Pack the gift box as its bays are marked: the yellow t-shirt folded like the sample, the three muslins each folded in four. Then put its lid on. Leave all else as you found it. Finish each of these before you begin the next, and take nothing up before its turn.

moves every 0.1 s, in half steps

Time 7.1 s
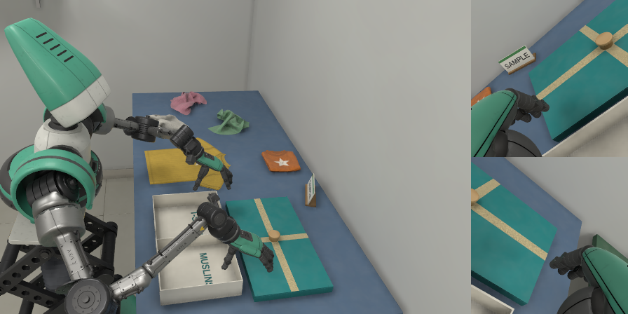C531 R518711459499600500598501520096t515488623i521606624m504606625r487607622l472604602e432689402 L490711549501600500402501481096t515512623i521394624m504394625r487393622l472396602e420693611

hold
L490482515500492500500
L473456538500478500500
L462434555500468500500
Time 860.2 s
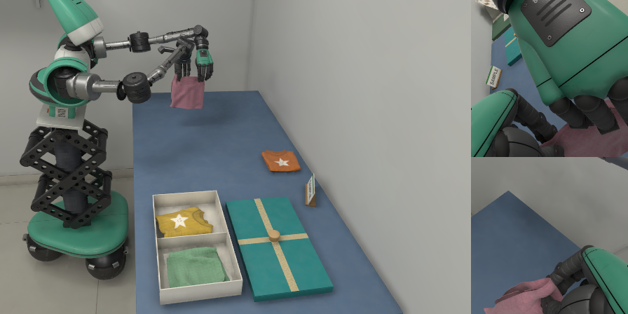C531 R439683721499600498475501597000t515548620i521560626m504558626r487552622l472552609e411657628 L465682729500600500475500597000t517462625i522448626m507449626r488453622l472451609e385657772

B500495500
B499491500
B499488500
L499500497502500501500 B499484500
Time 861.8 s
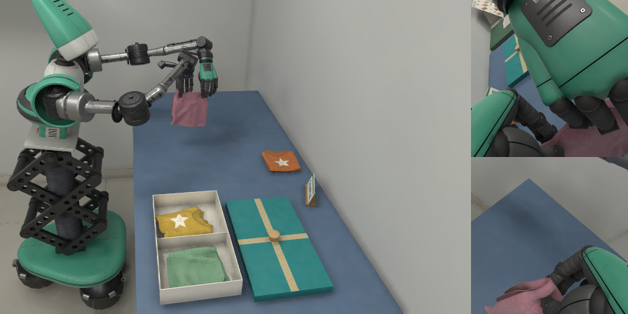C531 R447683672499600498475501597000t515548620i521560626m504558626r487552622l472552609e419657581 L473682679500600501475499597000t517462625i522448626m507449626r488453622l472451609e393657725

B496442500
B496440499
B496437499
B495436500
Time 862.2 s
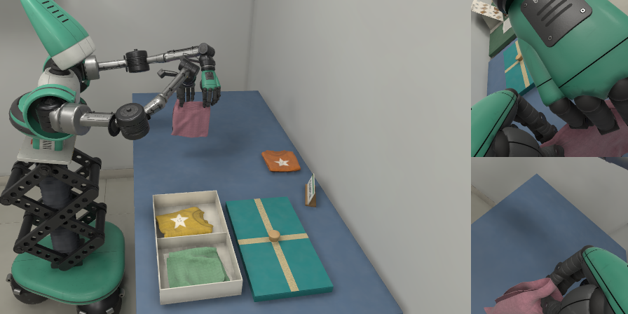C531 R451683647499600498476501597000t515548620i521560626m504558626r487552622l472552609e422657557 L476682654500600501475499597000t517462625i522448626m507449626r488453622l472451609e397657701

B495434500
B496432500
B496431500
B496430500
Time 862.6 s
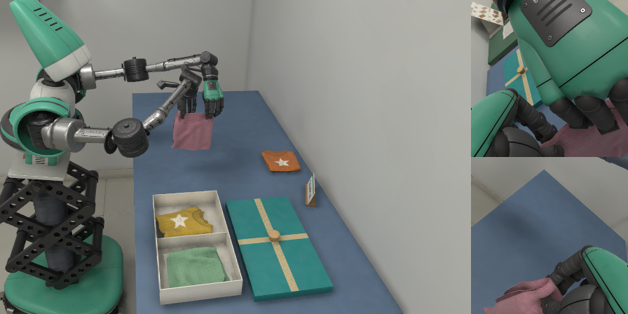C531 R455683620499600498476501597000t515548620i521560626m504558626r487552622l472552609e427657530 L481682627500600501475499597000t517462625i522448626m507449626r488453622l472451609e401657674

B495429500
B495428500
B495428500
B495428500
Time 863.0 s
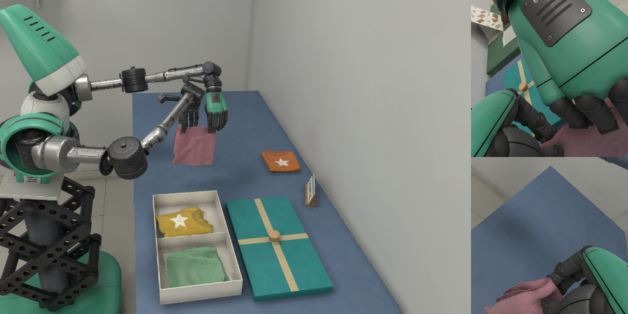C531 R460683591499600498476501597000t515548620i521560626m504558626r487552622l472552609e431657502 L485682598500600501475499597000t517462625i522448626m507449626r488453622l472451609e405657645

B495428500
B495428500
B495428499
B495429500
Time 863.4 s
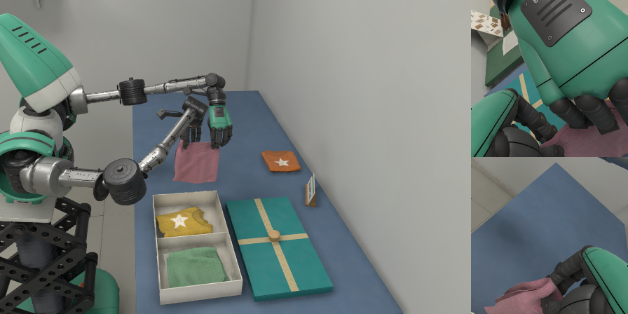C531 R464683562499600498476501597000t515548620i521560626m504558626r487552622l472552609e436657473 L490682569500600501475499597000t517462625i522448626m507449626r488453622l472451609e410657616

B495430500
B496431500
B496431500
B496433500
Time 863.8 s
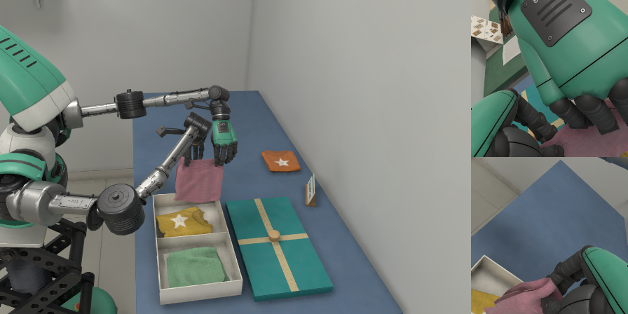C531 R469683534499600498476501597000t515548620i521560626m504558626r487552622l472552609e440657445 L494682541500600501475499597000t517462625i522448626m507449626r488453622l472451609e414657588

B495435500
B495437499
B496438500
B496440500
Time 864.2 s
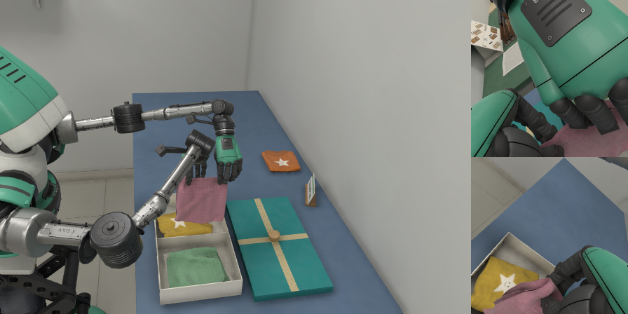C531 R472683512499600499476501597000t515548620i521560626m504558626r487552622l472552609e444657419 L498682519500600501475499597000t517462625i522448626m507449626r488453622l472451609e418657562

B496443500
B496446500
B497449500
B497451500
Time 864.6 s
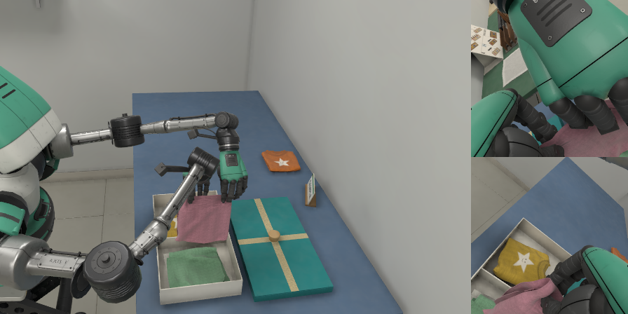C531 R476683487499600499476501597000t515548620i521560626m504558626r487552622l472552609e447657397 L502682494500600501475499597000t517462625i522448626m507449626r488453622l472451609e422657540

B497454500
B497457500
B497460500
B498463499
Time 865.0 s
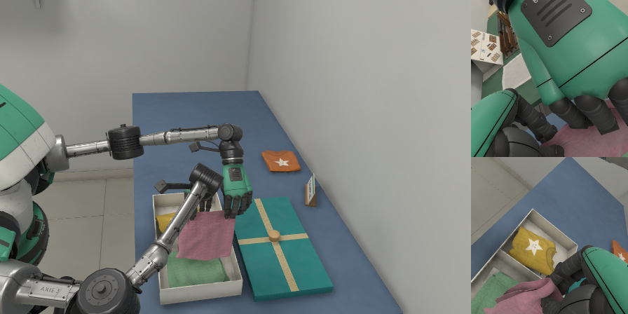C531 R479683470499600499476501597000t515548620i521560626m504558626r487552622l472552609e450657379 L504682477500600501475499597000t517462625i522448626m507449626r488453622l472451609e425657523

B498467500
B498471500
B498475500
B499478500
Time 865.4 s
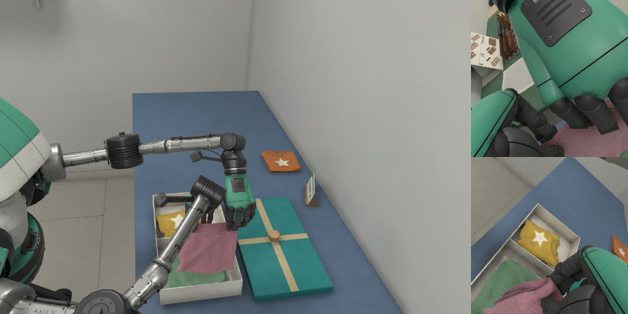C531 R481683458499600499476501597000t515548620i521560626m504558626r487552622l472552609e452657367 L506682466500600501475499597000t517462625i522448626m507449626r488453622l472451609e427657511

B499482500
B499485500
B499490500
B499493500
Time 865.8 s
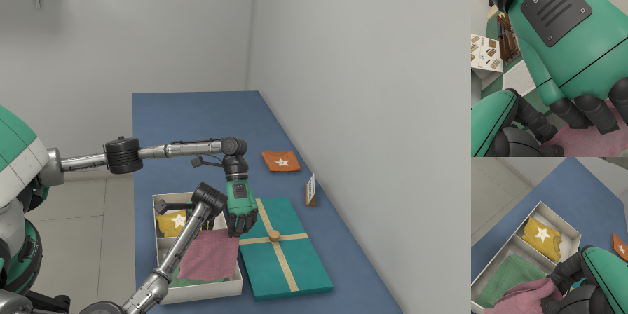C531 R482683453499600499476501597000t515548620i521560626m504558626r487552622l472552609e453657361 L507682460500600501475499597000t517462625i522448626m507449626r488453622l472451609e428657504

hold
hold
hold
hold
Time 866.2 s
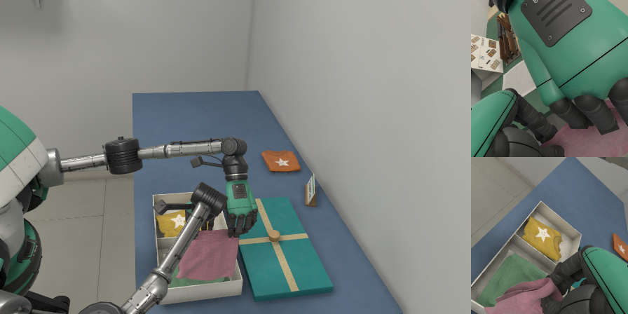C531 R482683453499600498476501597000t515548620i521560626m504558626r487552622l472552609e453657360 L507682460500600501475499597000t517462625i522448626m507449626r488453622l472451609e428657504

hold
hold
hold
hold
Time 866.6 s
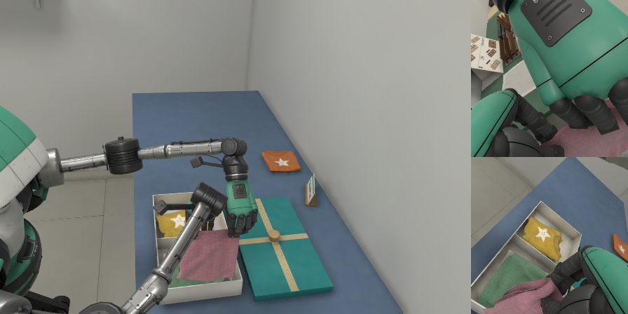C531 R482683453499600498476501597000t515548620i521560626m504558626r487552622l472552609e453657360 L507682460500600501475499597000t517462625i522448626m507449626r488453622l472451609e428657504

hold
R494500486 L494500486
R488500471 L489500469
R487500461503500499500 L488502459
